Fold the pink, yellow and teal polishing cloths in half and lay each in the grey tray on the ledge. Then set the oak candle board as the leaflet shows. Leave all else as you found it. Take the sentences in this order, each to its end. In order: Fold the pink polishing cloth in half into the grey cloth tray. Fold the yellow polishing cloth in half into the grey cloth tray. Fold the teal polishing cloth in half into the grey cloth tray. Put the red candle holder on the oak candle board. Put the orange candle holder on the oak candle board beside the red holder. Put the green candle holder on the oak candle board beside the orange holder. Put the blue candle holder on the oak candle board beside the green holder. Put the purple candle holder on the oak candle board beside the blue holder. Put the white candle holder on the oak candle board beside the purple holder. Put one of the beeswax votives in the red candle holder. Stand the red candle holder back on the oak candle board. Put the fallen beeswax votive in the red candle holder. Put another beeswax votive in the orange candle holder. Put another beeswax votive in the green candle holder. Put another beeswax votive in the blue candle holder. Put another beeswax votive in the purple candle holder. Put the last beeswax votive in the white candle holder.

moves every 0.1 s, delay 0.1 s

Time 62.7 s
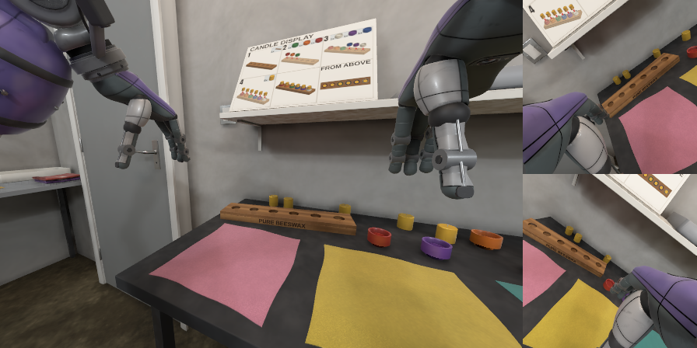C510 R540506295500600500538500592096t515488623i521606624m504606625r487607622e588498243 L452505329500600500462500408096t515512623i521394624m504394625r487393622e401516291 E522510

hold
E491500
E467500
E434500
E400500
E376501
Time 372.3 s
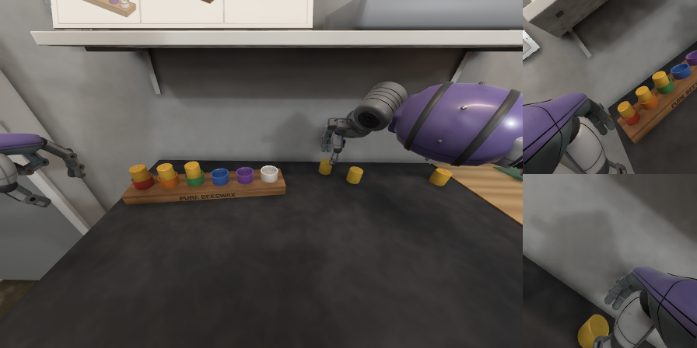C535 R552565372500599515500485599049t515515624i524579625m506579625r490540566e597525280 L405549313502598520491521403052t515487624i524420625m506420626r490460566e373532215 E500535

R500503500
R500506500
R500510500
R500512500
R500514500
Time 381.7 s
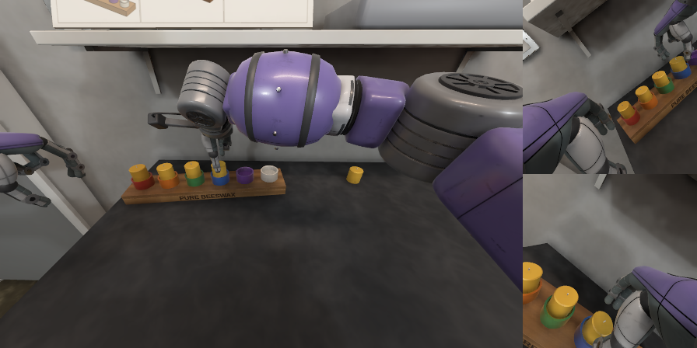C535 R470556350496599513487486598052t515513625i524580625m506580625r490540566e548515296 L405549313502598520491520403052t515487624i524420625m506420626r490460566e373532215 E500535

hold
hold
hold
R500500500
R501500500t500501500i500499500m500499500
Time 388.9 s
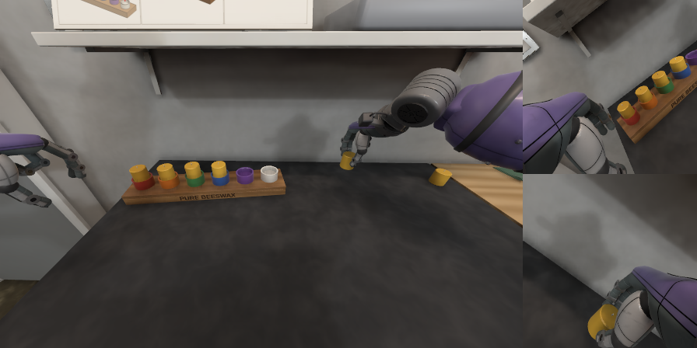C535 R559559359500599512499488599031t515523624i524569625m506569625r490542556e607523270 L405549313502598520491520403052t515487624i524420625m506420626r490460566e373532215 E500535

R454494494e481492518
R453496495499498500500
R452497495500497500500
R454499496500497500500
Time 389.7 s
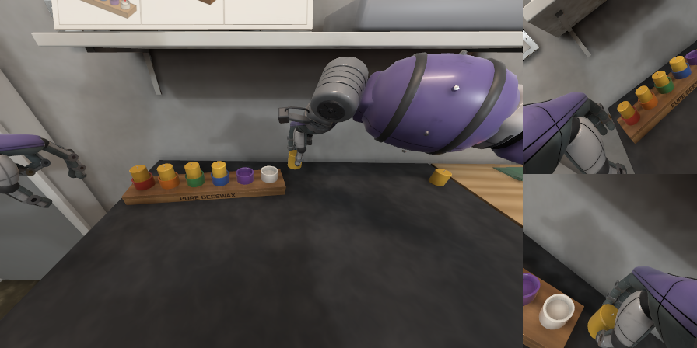C535 R519556354499599512493488599031t515523624i524569625m506569625r490542556e587518286 L405549313502598520491520403052t515487624i524420625m506420626r490460566e372532215 E500535

R453499497
R455500497499498501500
R457501498
R463502499499499500500
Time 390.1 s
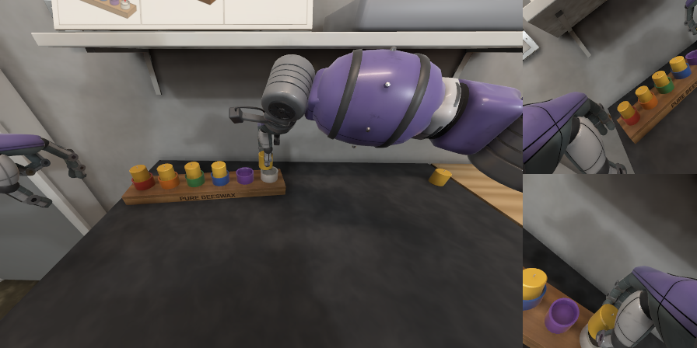C535 R497556353498599511489489599031t515523624i524569625m506569625r490542556e569517294 L405549313502598520491520403052t515487624i524420625m506420626r490460566e373532215 E500535

R474505499
R485506499
R494505499
hold
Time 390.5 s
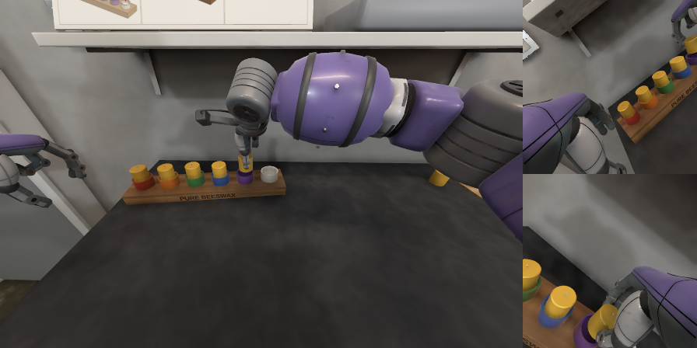C535 R487558352499600510489490599031t515523624i524569625m506569625r490542556e562517295 L405549313502598520491520403052t515487624i524420625m506420626r490460566e373532215 E500535

R500500500
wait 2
R500500500
R500501501
R500502501
R500503500
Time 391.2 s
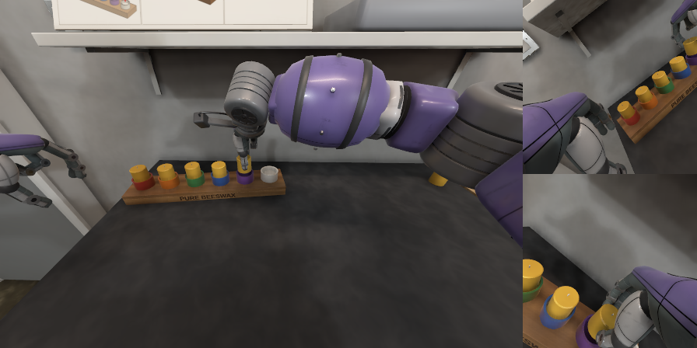C535 R487558352498599510489490599031t515523624i524569625m506569625r490542556e562518295 L405549313502598520491521403052t515487624i524420625m506420626r490460566e373532215 E500535

R500504499
R500504500e500499500
R500504500e500500500
R500504500e500500500
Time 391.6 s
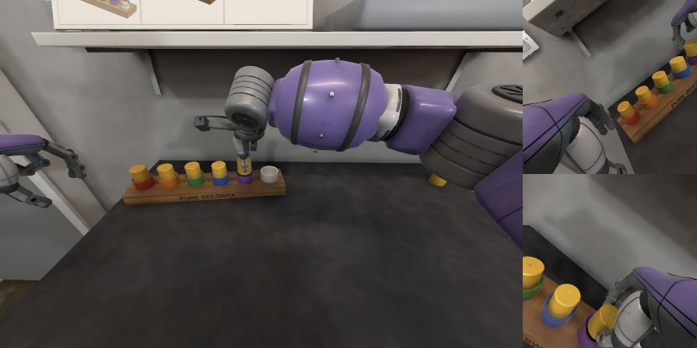C535 R487560352498599510489490599031t515523624i524569625m506569625r490542556e562518295 L405549313502598520491520403052t515487624i524420625m506420626r490460566e372532215 E500535

R500504500
R500505500
R500503500t500515496m500494498r500501500
R500503500
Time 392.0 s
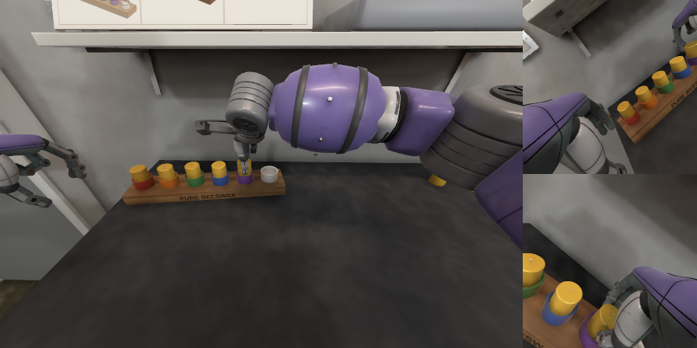C535 R487562352498599510489490599031t515523624i524569625m506569625r490542556e562518296 L405549313502598520491520403052t515487624i524420625m506420626r490460566e373532215 E500535

R501503500
R501504500
R500502500
hold
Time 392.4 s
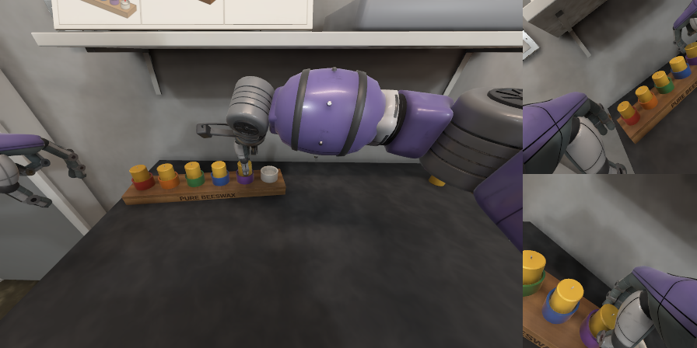C535 R487563352498599510489490599031t514523624i524569625m506569625r490543556e562519296 L405549313502598520491521403052t515487624i524420625m506420626r490460566e372532215 E500535

hold
R500501500
Rt501511498i499494499m500495499
Rt500504500i500498500m500498500
Rt500499500i500501500m500501500
Rt500499500i500501500m500501500
Rt500498500i500502500m500502500
Rt500498500i500503500m500503500
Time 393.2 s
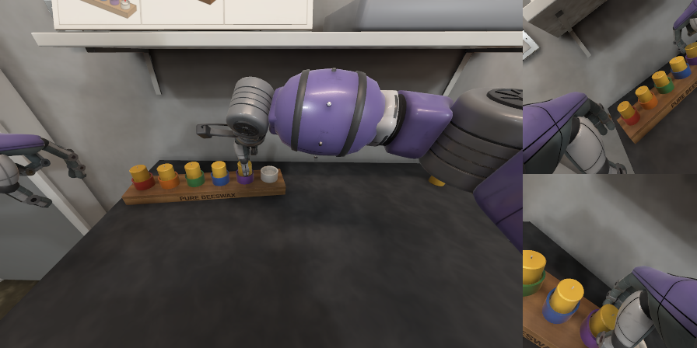C535 R487563352498599510489490599034t514521624i524571625m506570625r490543556e562519296 L405549313502598520491521403052t515487624i524420625m506420626r490460566e372532215 E500535

Rt500495500i500506500m500506500r500499501
Rt501493500i500508500m500508500r500498505
Rm500507500r500497507
Ri500504500r500498507
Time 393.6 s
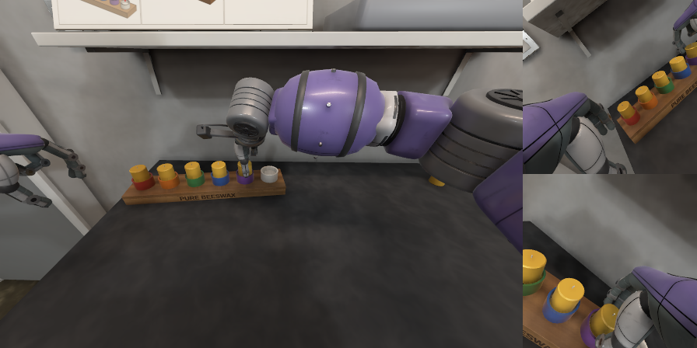C535 R487563352498599510489490599044t514517624i524576625m506576625r490542557e562519296 L405549313502598520491520403052t515487624i524420625m506420626r490460566e373532215 E500535

Rr500499505
Rr500500503
hold
Rr500500501
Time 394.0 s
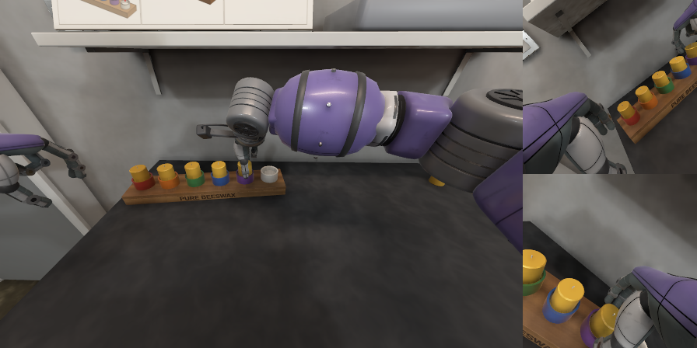C535 R487563352498599510489490599052t515513624i524580625m506580625r490540566e562519296 L405549313502598520491521403052t515487624i524420625m506420626r490460566e373532215 E500535

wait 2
R500497500
R500494500
R500491500
R500488500
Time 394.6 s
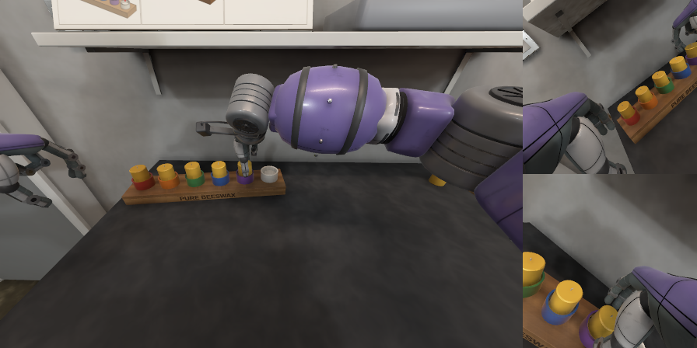C535 R487562352498599510489490599052t515513624i524580625m506580625r490540566e562518296 L405549313502598520491521403052t515487624i524420625m506420626r490460566e373532215 E500535

R500485500
R500484500
R500488500
R500491500
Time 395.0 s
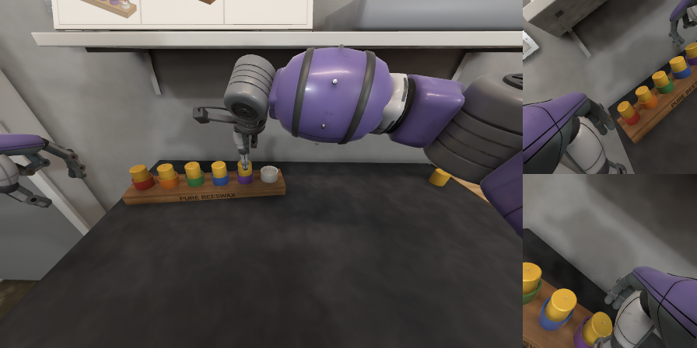C535 R487556352498599510489490599052t515513624i524580625m506580625r490540566e562516295 L405549313502598520491521403052t515487624i524420625m506420626r490460566e373532215 E500535

R500495500
R500498500
hold
hold
R510500500t501503500i500499500m500499500
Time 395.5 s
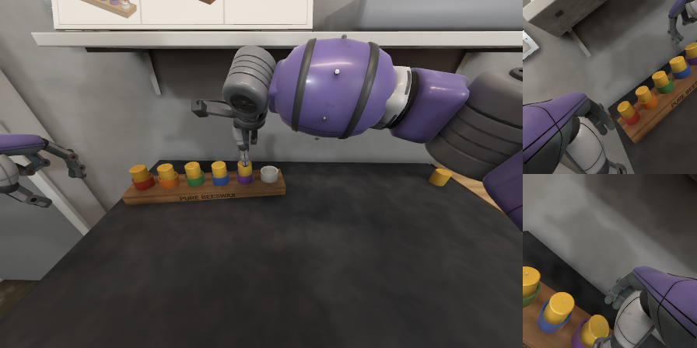C535 R487554352498599510489490599052t515513624i524580625m506580625r490540566e561514295 L405549313502598520491520403052t515487624i524420625m506420626r490460566e373532215 E500535

R523500500500501500500t501507500i500496500m500496500r500500498
R537501501501502500500t500502500i500499500m500499500r499500500
R546501501501502500500t500499500r500500501
R552501500501503500500i500501500m500501500r500500501
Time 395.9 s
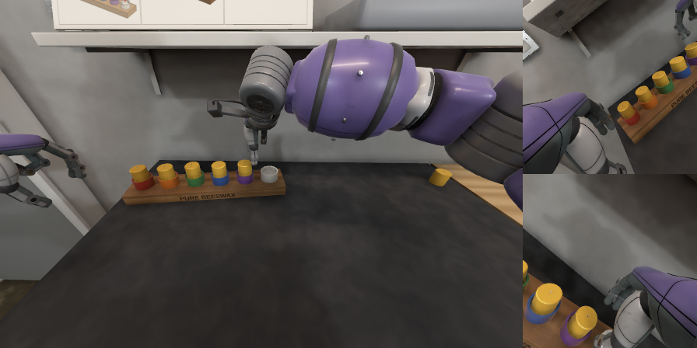C535 R496554352499599511490489599045t515518624i524578625m506578625r490540565e569515293 L405549313502598520491521403052t515487624i524420625m506420626r490460566e373532215 E500535

R552501500501504500500
R550502501500504499500
R550503501500505499500
R552503501500506500500
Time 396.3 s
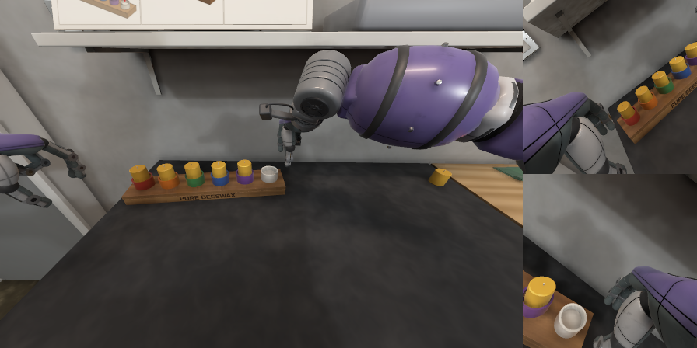C535 R517554353499599512495488599049t515515624i524579625m506579625r490540566e586517286 L405549313502598520491521403052t515487624i524420625m506420626r490460566e372532215 E500535

R551503501500506500500
R551502501500506500500e527501478
R552502501500507500500
R550502501500506500500
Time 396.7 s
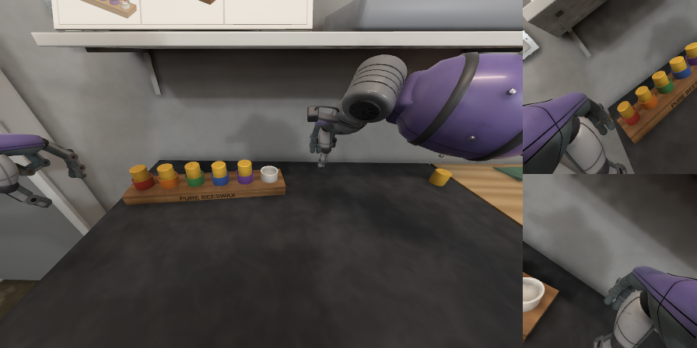C535 R540556353500599513504487599049t515515624i524579625m506579625r490540566e599519277 L405549313502598520491521403052t515487624i524420625m506420626r490460566e373532215 E500535

R551503501500506499500
R550503502500506499500
R551502502500506500500
R552502501500506500500
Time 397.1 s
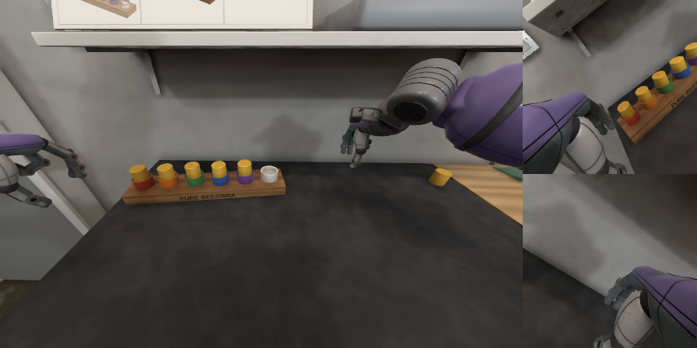C535 R561557354502599513512487598049t515515624i524579625m506579625r490540566e608521268 L405549313502598520491521403052t515487624i524420625m506420626r490460566e372532215 E500535

R551503501501506500500
R552503501501507500500
R551503501500507500500
R550503502500506499500e508500486
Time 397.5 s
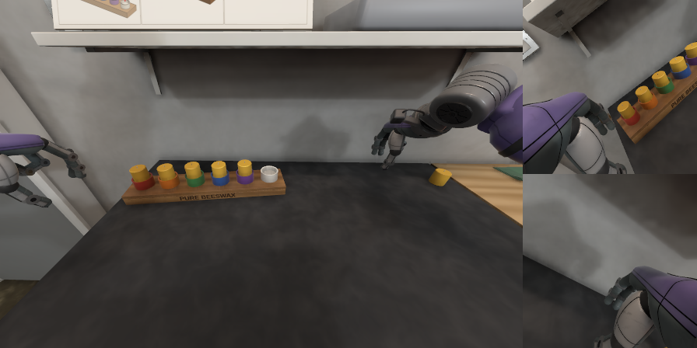C535 R583558354503599513521486597049t515515624i524579625m506579625r490540566e614524259 L405549313502598520491521403052t515487624i524420625m506420626r490460566e372532215 E500535

R551503503500506499500
R551503503500506500500
R552505504500506500500
R550505504501506500500
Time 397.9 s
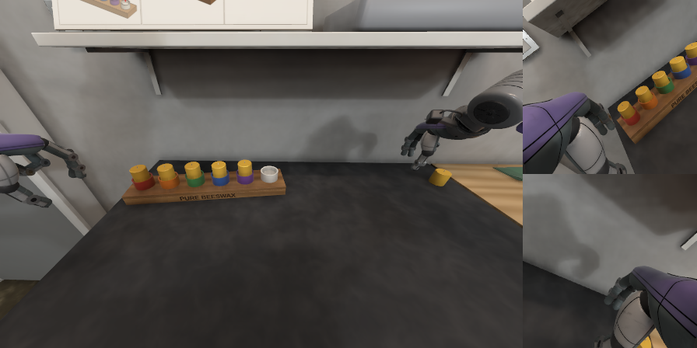C535 R605559355504599512530487594049t515515624i524579625m506579625r490540566e617525254 L405549313502598520491521403052t515487624i524420625m506420626r490460566e373532215 E500535

R549505504501507499500
R547506503500506499500
R540507504500504500500
R529509503500503500500
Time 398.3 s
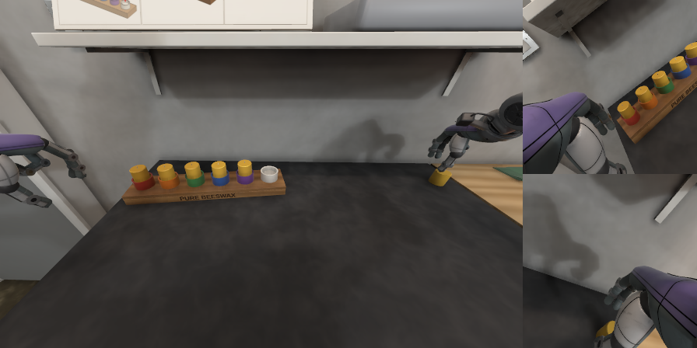C535 R628562357505599512539487591049t515515624i524579625m506579625r490540566e617527255 L405549313502598520491521403052t515487624i524420625m506420626r490460566e372532215 E500535

R517510502
R507506501
hold
R500500500
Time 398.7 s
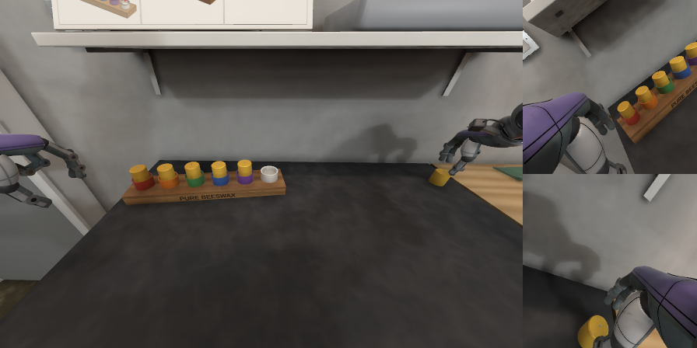C535 R635565358505599512541487590049t515515624i524579625m506579625r490540566e617528255 L405549313502598520491521403052t515487624i524420625m506420626r490460566e372532215 E500535

hold
R500501500
R500503500
R500506500
R500510500
R500513500
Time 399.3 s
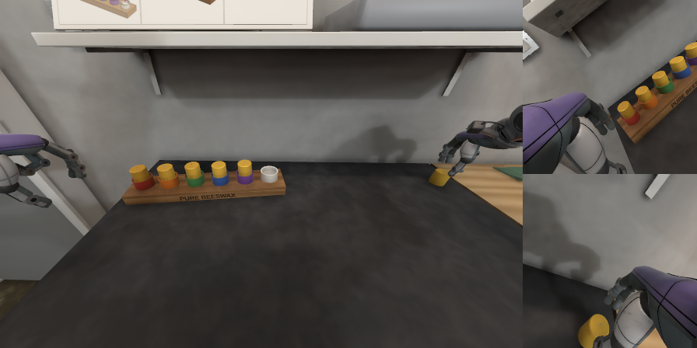C535 R635566358506599512541487590049t515515624i524579625m506579625r490540566e617528255 L405549313502598520491520403052t515487624i524420625m506420626r490460566e373532215 E500535

R500515500
R500515500
R500511500
R500507500
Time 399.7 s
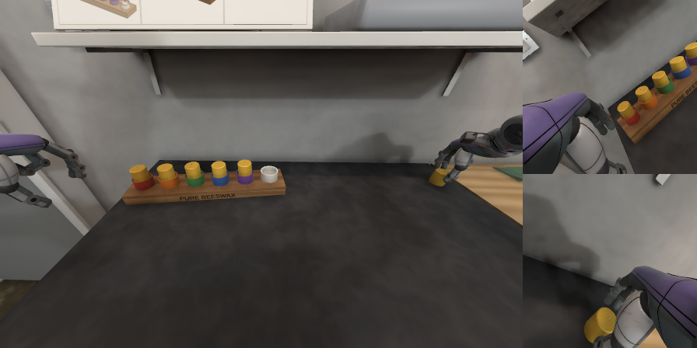C535 R635573358506599512541487590049t515515624i524579625m506579625r490540566e617530255 L405549313502598520491520403052t515487624i524420625m506420626r490460566e372532215 E500535

hold
hold
hold
Rt500505500i500495500m500495500
hold
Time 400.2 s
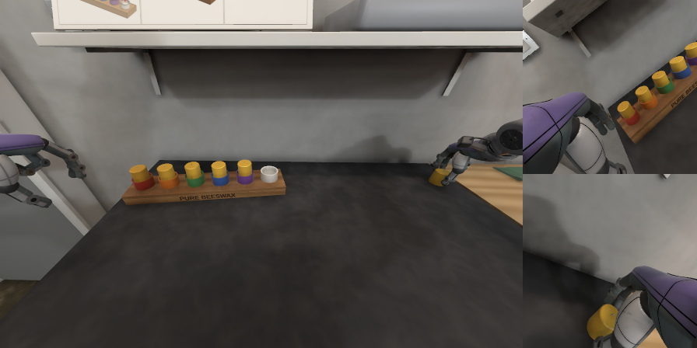C535 R635574358506599512541487590049t515515624i524579625m506579625r490540566e617530255 L405549313502598520491521403052t515487624i524420625m506420626r490460566e373532215 E500535

Rt500505500i500495500m500495500
Rt500504500i500495500m500495500
Rt500504500i500495500m500495500
Rt500504500i500495500m500495500
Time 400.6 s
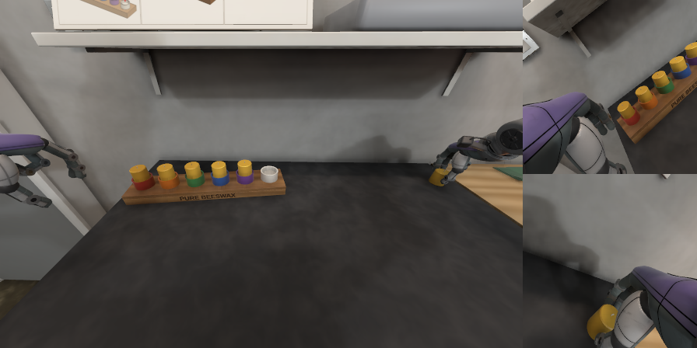C535 R635574358506599512541487590038t515520624i524573625m506573625r490540566e617530255 L405549313502598520491520403052t515487624i524420625m506420626r490460566e373532215 E500535

Rt500499500i500499500m500495500
Rt500501500i500499500m500499500
Rt500507499i499496499m500498499r500500499
Rt501514497i499494498m500496498r500500497
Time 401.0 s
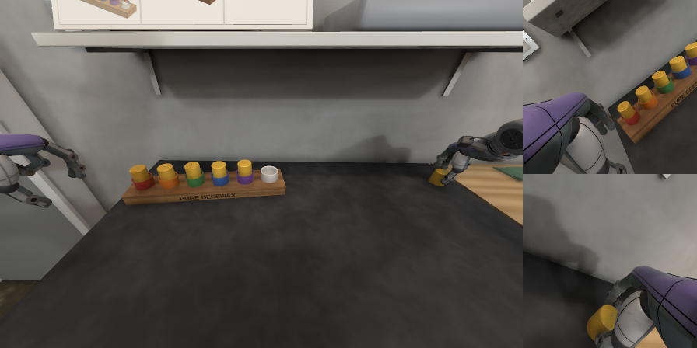C535 R635574358506599512541486590034t515520625i524570626m506569626r490540566e617530255 L405549313502598520491520403052t515487624i524420625m506420626r490460566e373532215 E500535

Rt501517496i499492498m500494497
Rt501515497r500500497
Rt501515497m500493498r500500497
hold
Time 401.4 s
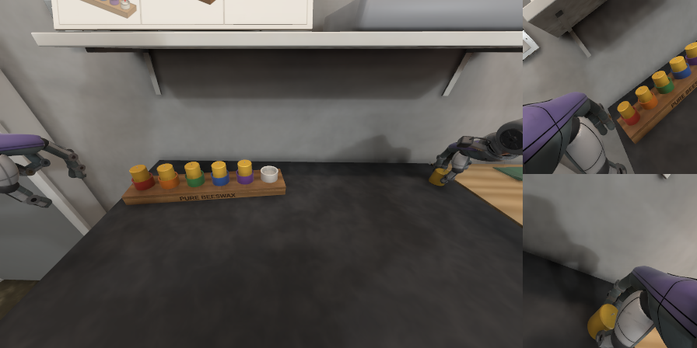C535 R635574358506599512541487590031t515523624i524570625m506569625r490540562e617530255 L405549313502598520491520403052t515487624i524420625m506420626r490460566e373532215 E500535

Rr500500497
hold
Rr500501497
R500494500
R500484500
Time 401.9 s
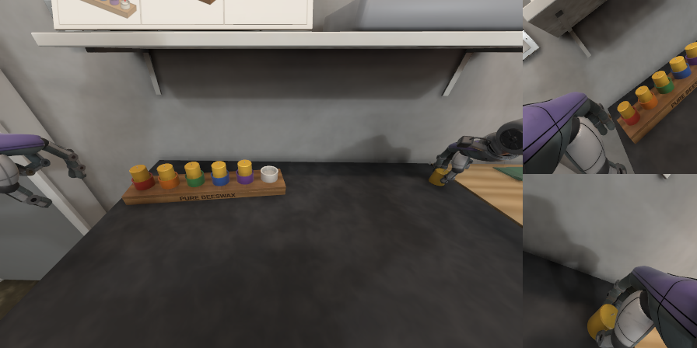C535 R635574358506599512541487590031t515523624i524570625m507569625r490540559e617530255 L405549313502598520491520403052t515487624i524420625m506420626r490460566e373532215 E500535

R494473499r500501498e500490499
R484468499500498500500e500488498
R470471498500496500500e501490498
R458485497500495500500r500501499e502494496
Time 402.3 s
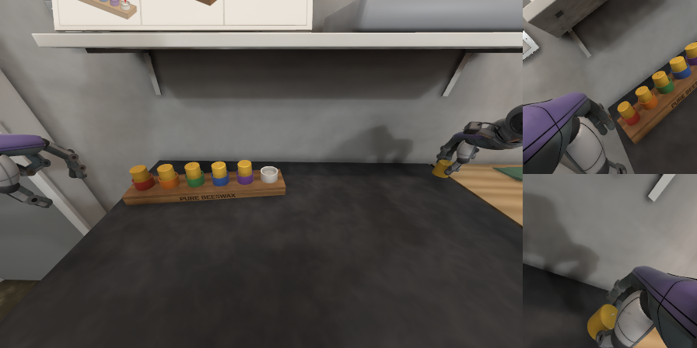C535 R632564358505599513540486591031t515523624i524569625m507569625r490542556e617527255 L405550314502598520491521403052t515487624i524420625m506420626r490460566e372532215 E500535

R450493496500495500500
R447494496500494500500
R448495497500494500500
R447496497499493500500
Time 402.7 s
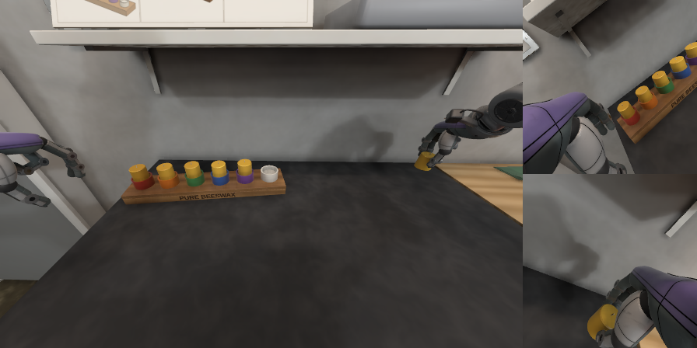C535 R612558356505599513532486594031t515523624i524569625m507569625r490543555e617525254 L405549313502598520491520403052t515487624i524420625m506420626r490460566e373532215 E500535

R448498498499493501500
R447498499500493501500
R447499499500493500500
R446499499500493500500e490493516
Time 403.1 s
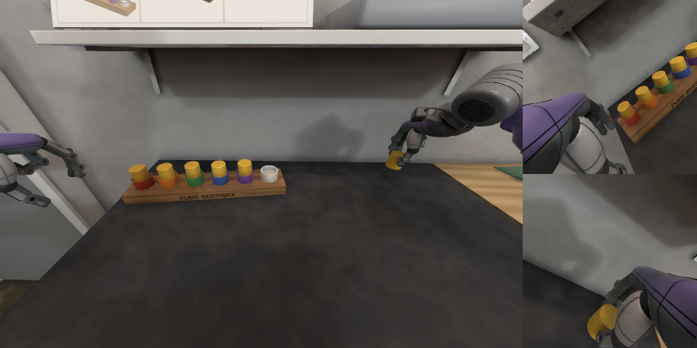C535 R590557355503599514523486596031t515523624i524569625m507569625r490543555e615524258 L405549313502598520491520403052t515487624i524420625m506420626r490460566e372532215 E500535

R446499500500493500500
R447498499500493500500
R448499499499493501500
R447498499499493501500
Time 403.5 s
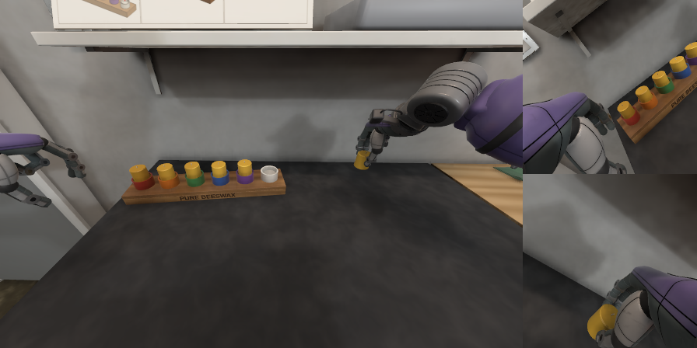C535 R567557355503599514513486598031t515523624i524569625m507569625r490543555e610522265 L405549313502598520491520403052t515487624i524420625m506420626r490460566e373532215 E500535

R448498499500493500500
R447499499500493500500e478492522
R449499500500493500500
R447498500500493501500
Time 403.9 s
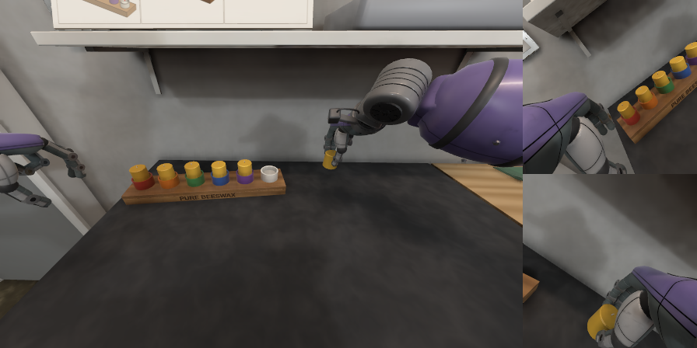C535 R544556354501599513503486599031t515523624i524569625m507569625r490543555e601520275 L405549313502598520491520403052t515487624i524420625m506420626r490460566e373532215 E500535

R447499499500494501500
R447499499500495500500
R449499500499495500500
R455500500498496500500
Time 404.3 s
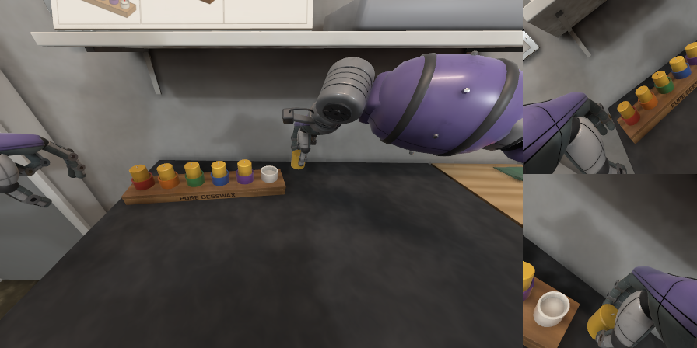C535 R519556354499599513493487599031t515523624i524569625m507569625r490543555e585518287 L405549313502598520491520403052t515487624i524420625m506420626r490460566e372532215 E500535

R465503500
R476506500
R488506500500499501500
R496504500
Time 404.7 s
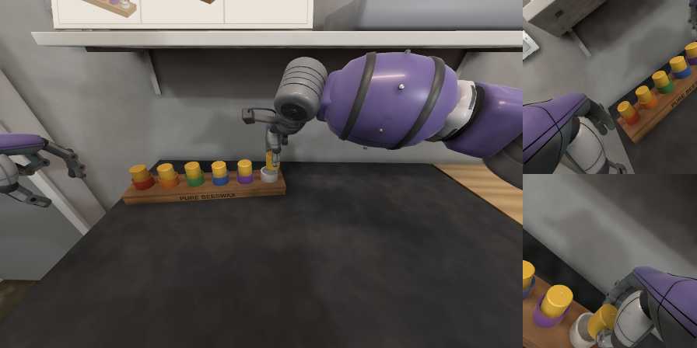C535 R506557354499599511491489599031t515523624i524569625m507569625r490543555e577518291 L405549313502598520491520403052t515487624i524420625m506420626r490460566e373532215 E500535

R500501500500500500500
hold
hold
hold
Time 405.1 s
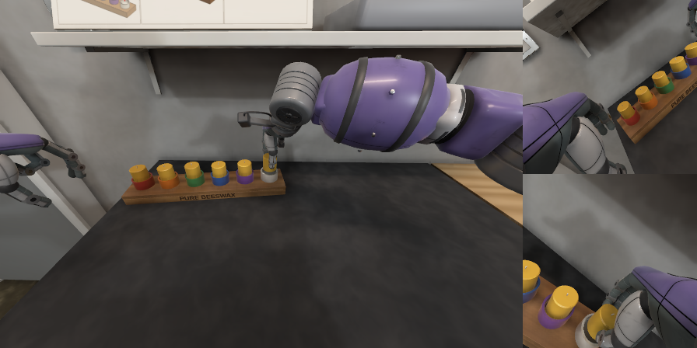C535 R505558354499599511490489599031t515523624i524569625m507569625r490543555e576518291 L405549313502598520491520403052t515487624i524420625m506420626r490460566e373532215 E500535

R500500500
R500502500
R500503500
R500504500
R500504500
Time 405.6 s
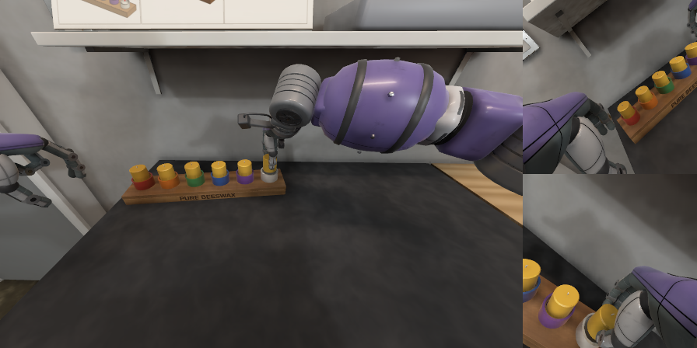C535 R505559354499599511490489599031t515523624i524569625m507569625r490543555e576518291 L405549313502598520491520403052t515487624i524420625m506420626r490460566e373532215 E500535

R500504500
R500504500
R500504500
R500504500
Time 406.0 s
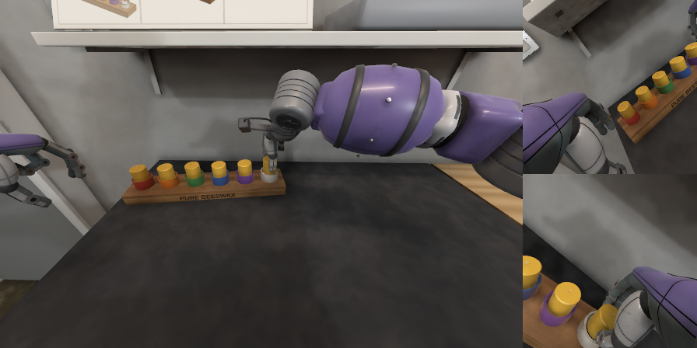C535 R505561354499599511490489599031t515523624i524569625m507569625r490543555e577519291 L405549313502598520491520403052t515487624i524420625m506420626r490460566e373532215 E500535

R500504500
R500503500
R500503500
R500503500
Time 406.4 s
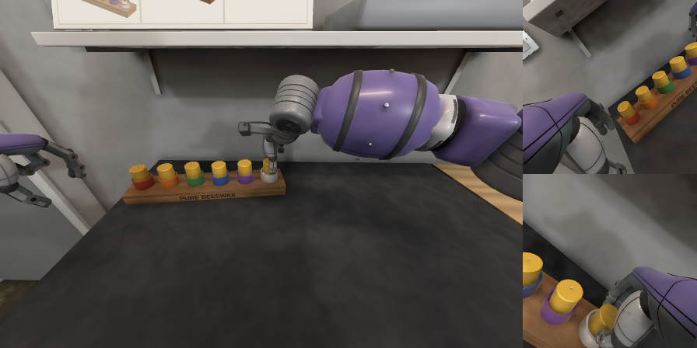C535 R505562354499599511490489599031t515523624i524569625m507569625r490543555e577520291 L405549313502598520491520403052t515487624i524420625m506420626r490460566e373532215 E500535

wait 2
Rt501508498i499496499m500497499
Rt500499500i500499500m500499500
Ri500501500m500501500
Rt500499500i500502500m500502500
Rt500499500i500503500m500503500
Rt500497500i500503500m500503500
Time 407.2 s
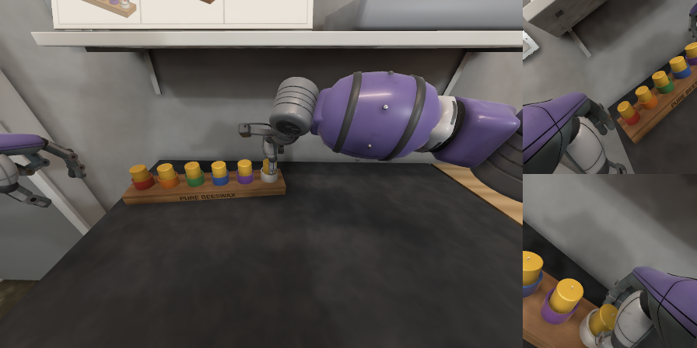C535 R505563354499599511490489599035t515521624i524571625m507571625r490543555e577521291 L405549313502598520491520403052t515487624i524420625m506420626r490460566e373532215 E500535

Rt500492500i500508500m500509500r500499504
Rr500497506
Rt500495500r500497507
Rr500499506
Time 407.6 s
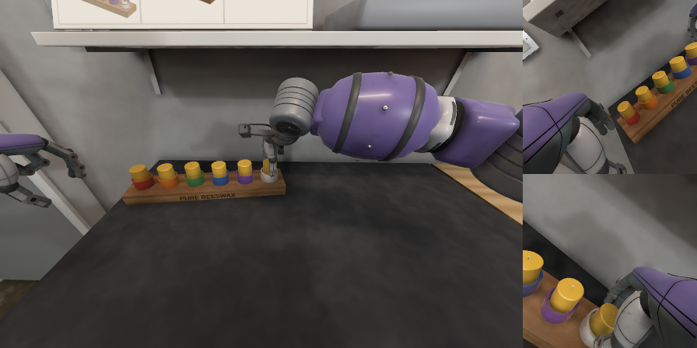C535 R505563354499599511490489599050t515514624i524579625m507579625r490541560e577521291 L405549313502598520491520403052t515487624i524420625m506420626r490460566e373532215 E500535

Rr500500505
hold
hold
hold
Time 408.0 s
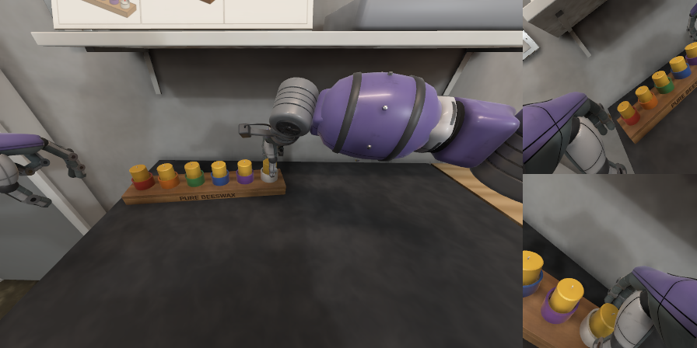C535 R505563354499599511490489599052t515513624i524580625m507580625r490540566e577521291 L405549313502598520491520403052t515487624i524420625m506420626r490460566e373532215 E500535

R500497500
R500494500
R500490500
R500488500
R500486500
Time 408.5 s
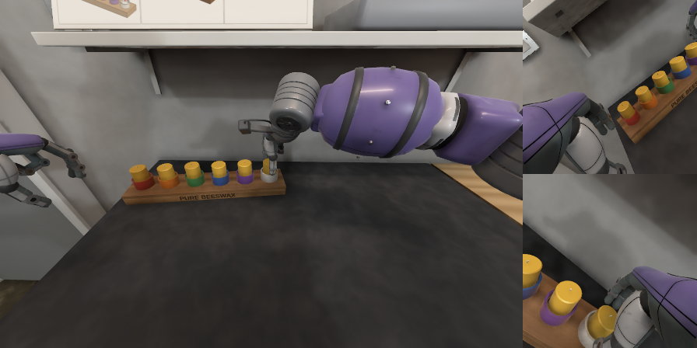C535 R505561354499599511490489599052t515513624i524580625m507580625r490540566e577519291 L405549313502598520491520403052t515487624i524420625m506420626r490460566e373532215 E500535

R500485500
R500487500
R500491500
R500495500
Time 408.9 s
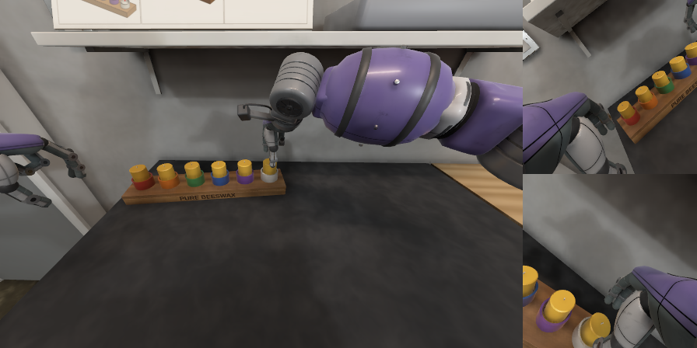C535 R505555354499599511490489599052t515513624i524580625m507580625r490540566e576517291 L405549313502598520491521403052t515487624i524420625m506420626r490460566e373532215 E500535

hold
hold
hold
R506499494t500495500i500506500m500506500 Lt500505500i500494500m500495500
